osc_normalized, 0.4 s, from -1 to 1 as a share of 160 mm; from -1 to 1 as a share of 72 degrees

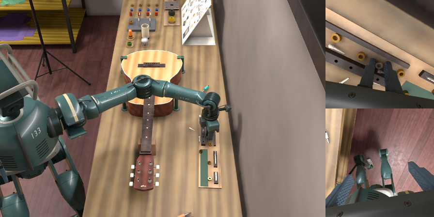R 324 -140 1132, 0 0 -100, 0 -100 0, 110. L 264 747 819, 0 1 -100, 96 -29 0, 19. Base. Camera 1218 15 2132, -64 34 -69, 48 88 -2

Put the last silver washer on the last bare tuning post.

[0.000, 0.000, 0.000, 0.000, 0.000, 0.000, -1.00, 0.000, 0.000, -0.056, -0.002, -0.004, -0.005, 0.65, 0.000, 0.000, 0.000]
